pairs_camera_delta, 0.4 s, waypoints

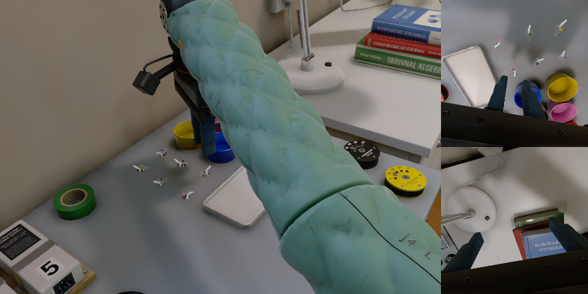R 282 -393 908, 4 81 58, 60 -49 64, 110. L -26 -9 655, 5 81 58, -39 -52 76, 24. Camera 419, -4 -81 -58

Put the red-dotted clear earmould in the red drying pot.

R: position x=+0 y=+0 z=+0 rotation rx=+0.0 ry=+0.0 rz=+0.1 | L: position x=-1 y=+50 z=+30 rotation rx=-1.0 ry=-15.0 rz=-10.3
